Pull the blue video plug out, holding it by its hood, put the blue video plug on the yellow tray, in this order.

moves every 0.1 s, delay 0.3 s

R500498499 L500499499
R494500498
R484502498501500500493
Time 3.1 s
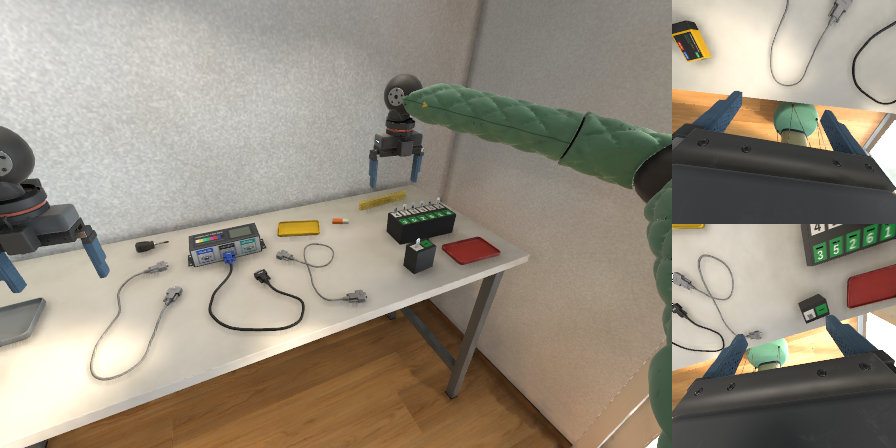C531 R536577435500600500595500532110e636541358 L383585345500600500595500532110e311547242

R470506497501499500500
R456510497502498501495
R447513496 L499499498
R446513496502499501496e460502524
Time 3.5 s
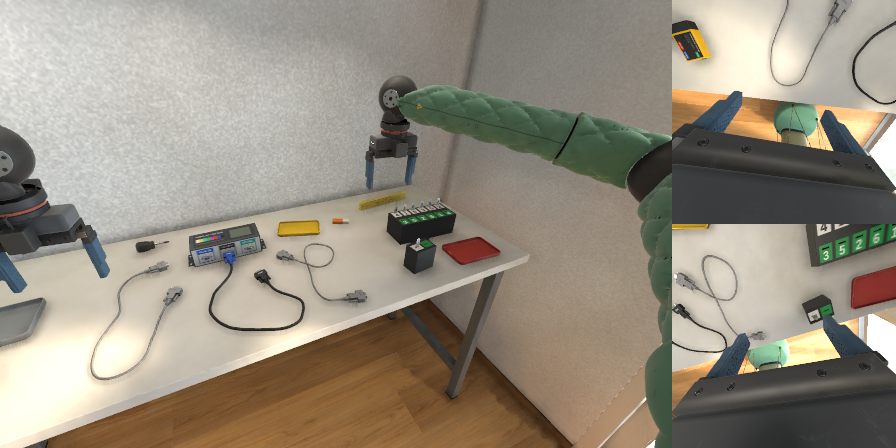C531 R532578434500600501595500532103e634541359 L383585346500600500595500532110e311547243

R445513496502499501500e458500523
R447512495502498501495
R446513495502498501500 L501498499
R448513496502499501495
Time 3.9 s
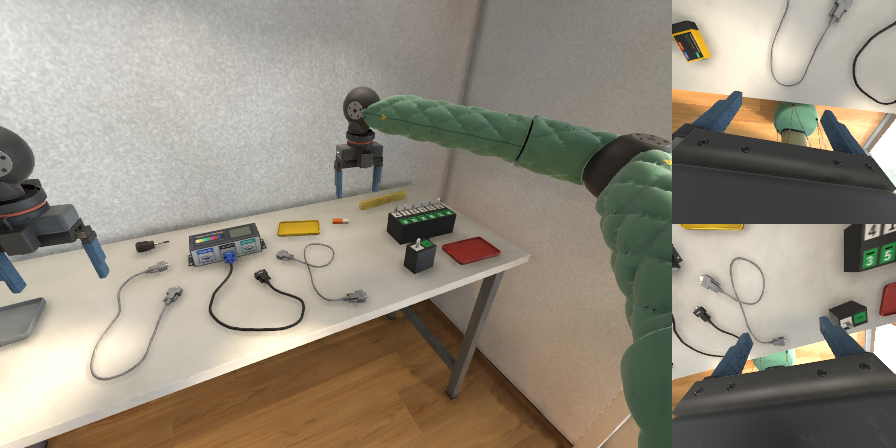C531 R510584433499600503594500534094e622541367 L383585345500600500595500532110e311547242

R446515497502499501500
R447515497502498501495e452506517
R447515496503498501500
R447516496503499502495
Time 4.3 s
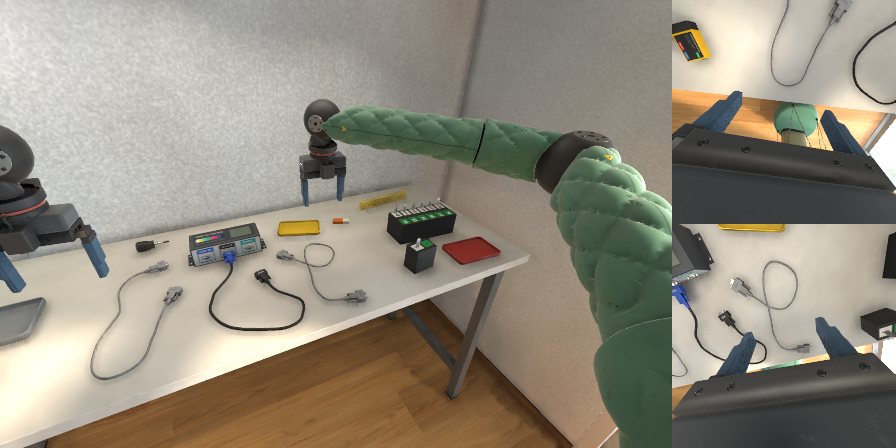C531 R486591431498600505593500536084e605542375 L383585345500600500595500532110e311547242

R448517496502499502500
R449517497502498501496
R448519496502498501500
R450521496502499501495
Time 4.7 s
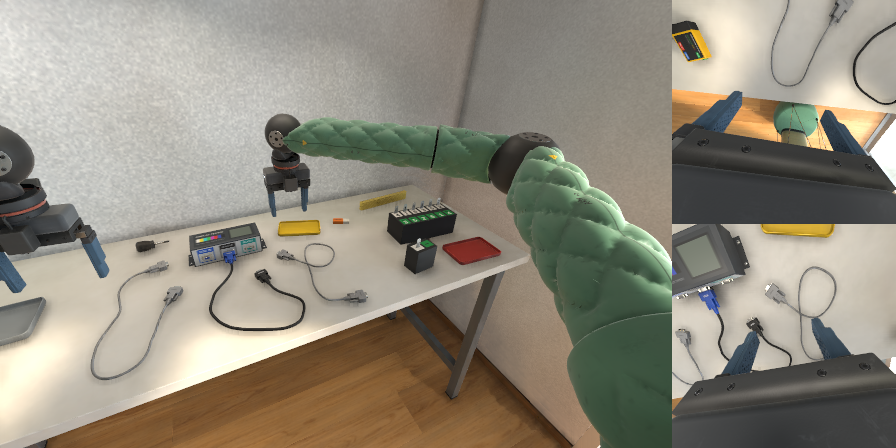C531 R463598430497600508593500538074e587544381 L383585345500600500595500532110e312547242

R450522497502499501500e448513504 L502498499
R452522497503498501496
R457523497
R462524497502499501500
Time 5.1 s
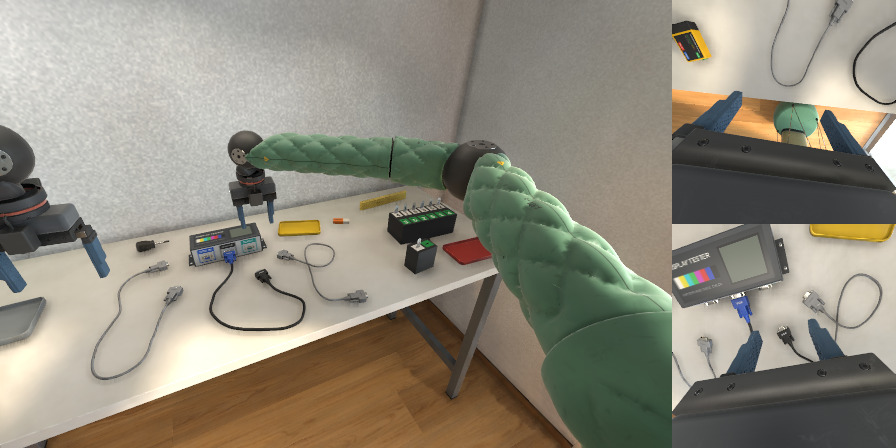C531 R441607428496599510592500540065e567549384 L383585345500600500595500532110e312547242

R473518498502499502500
R484512498
R493506499
hold
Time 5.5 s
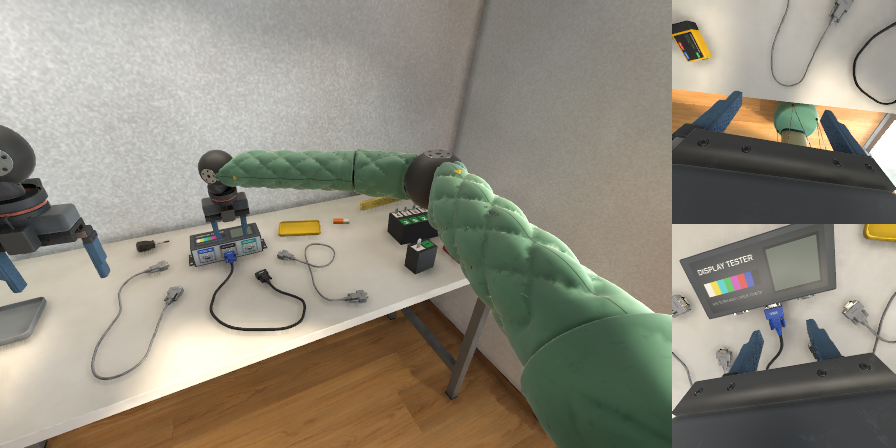C531 R423618427495599513591499542061e549553384 L384585345500600500595500532110e312547243

hold
hold
hold
hold
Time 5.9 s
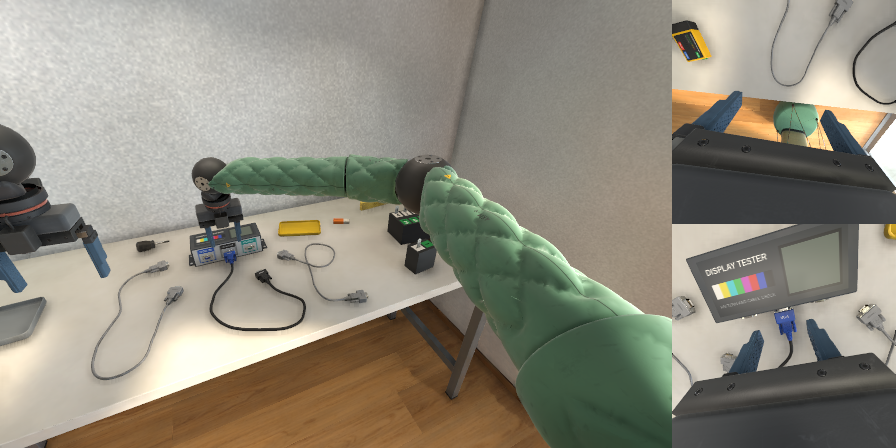C531 R419621427494599514591500542061e545556384 L384585345500600500595500532110e312547243

R503497499
L502498499
hold
R501498499
hold
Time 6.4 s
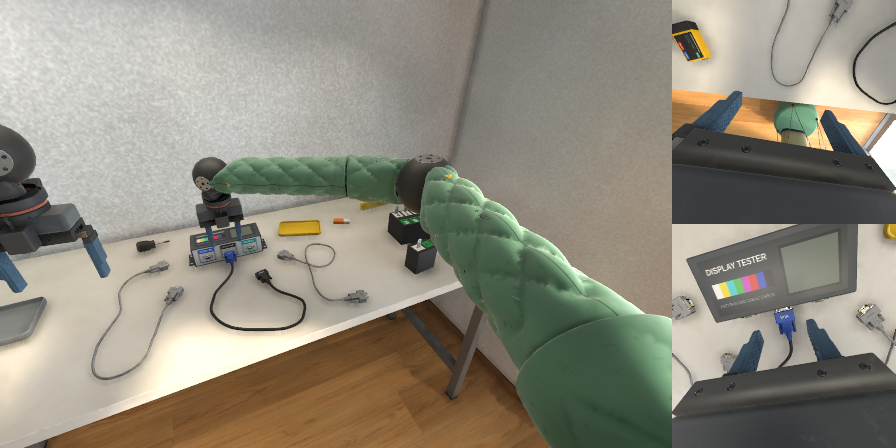C531 R420621427494599514591500542061e545556384 L384585345500600500595500532110e312547243

R501498499500500500497
R501505502
R500515505
R499523505500500500494
R499525504500500500492
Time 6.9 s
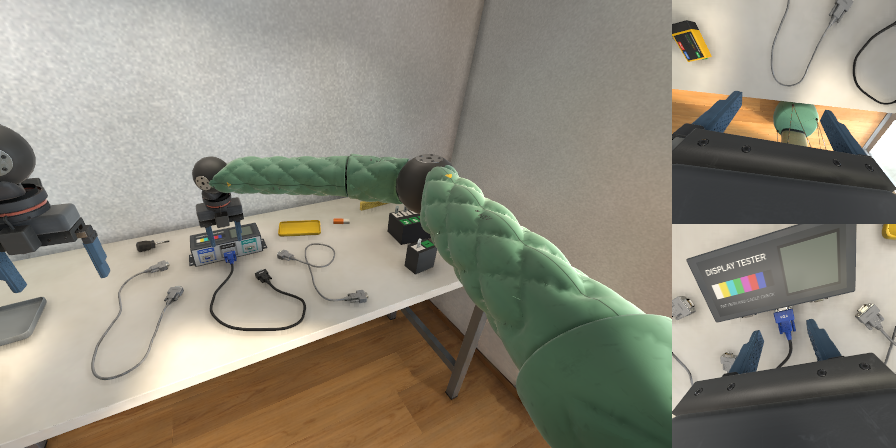C531 R420621427494599514591500542061e545555384 L384585345500600500595500532110e312547243

R500521502
R501516500500500500494
R501510499
R501505499
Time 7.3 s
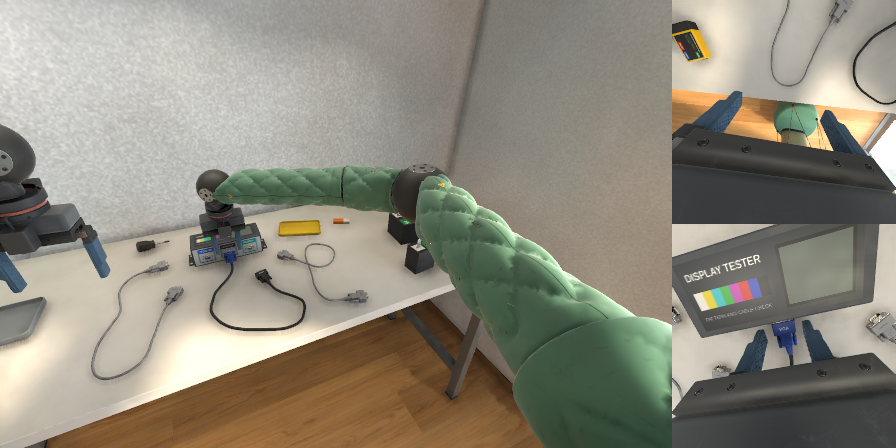C531 R419631429494599513591500542050e543560384 L384585345500600500595500532110e312547243

R501501499
hold
R501498499500500500460
R501498499500500500460
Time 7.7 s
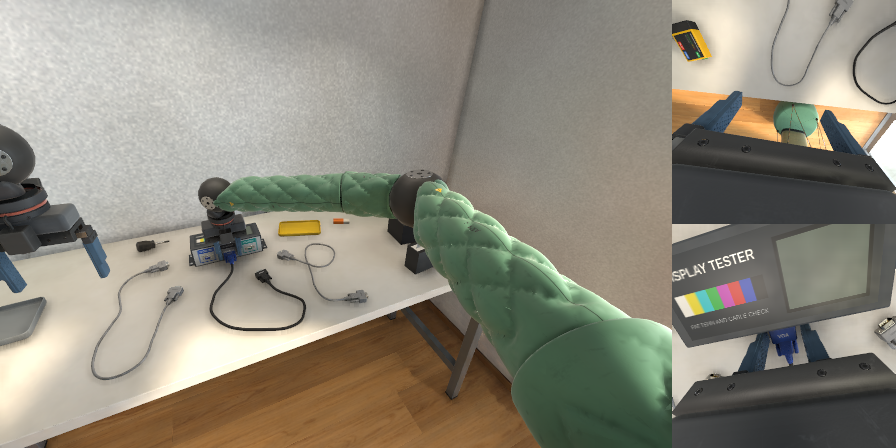C531 R419635430494599513591500542044e542563383 L384585345500600500595500532110e312547242

R502498500500500500490
R502498500500500500490
R502498500501500500490
hold
hold
